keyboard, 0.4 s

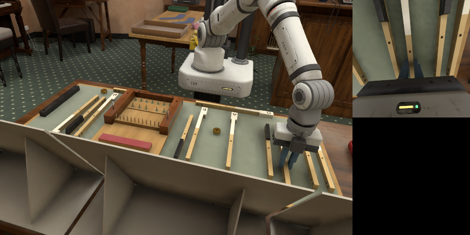R 339 496 532, 0 100 1, 97 0 -26, 13. Base. Camera 529, 2 55 83, 100 -4 0

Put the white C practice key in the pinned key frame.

> r24 w1 x13
